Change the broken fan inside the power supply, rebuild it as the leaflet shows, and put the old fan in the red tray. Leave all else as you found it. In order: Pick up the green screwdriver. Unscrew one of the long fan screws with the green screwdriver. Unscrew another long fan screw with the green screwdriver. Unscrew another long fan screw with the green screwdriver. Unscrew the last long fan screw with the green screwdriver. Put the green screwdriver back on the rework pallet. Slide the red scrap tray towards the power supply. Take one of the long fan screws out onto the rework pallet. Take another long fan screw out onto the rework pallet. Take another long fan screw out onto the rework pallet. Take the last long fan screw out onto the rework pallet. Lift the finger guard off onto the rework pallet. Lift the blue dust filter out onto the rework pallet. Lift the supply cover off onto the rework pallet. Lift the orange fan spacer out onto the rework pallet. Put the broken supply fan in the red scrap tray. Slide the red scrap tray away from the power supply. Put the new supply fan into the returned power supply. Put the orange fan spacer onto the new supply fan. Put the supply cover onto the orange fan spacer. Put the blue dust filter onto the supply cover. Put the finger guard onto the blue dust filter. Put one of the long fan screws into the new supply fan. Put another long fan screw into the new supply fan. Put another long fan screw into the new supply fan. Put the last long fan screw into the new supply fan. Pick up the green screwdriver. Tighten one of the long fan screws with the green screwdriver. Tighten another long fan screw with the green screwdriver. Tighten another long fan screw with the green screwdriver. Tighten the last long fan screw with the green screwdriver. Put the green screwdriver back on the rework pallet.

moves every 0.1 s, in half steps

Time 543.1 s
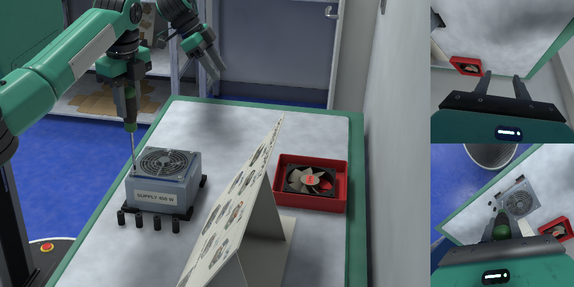C531 R455632507500600500562500579029e411598429 L505647591555582483530500595050e469592693

R499500502498394499500e502484501
R499498502498392499500
R497496501498392499500e499494497
R497498503498400499500
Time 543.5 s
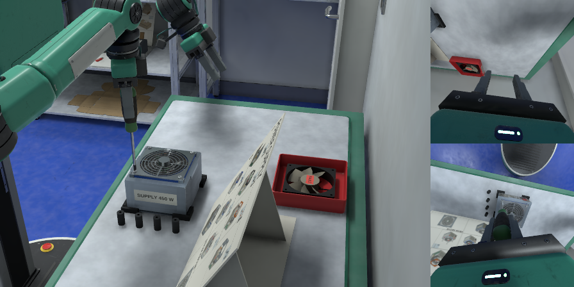C531 R455632508500600500484500599029e411596428 L505647591555582483530500595050e469592693

R499498502500438500500
hold
hold
hold
R497504501
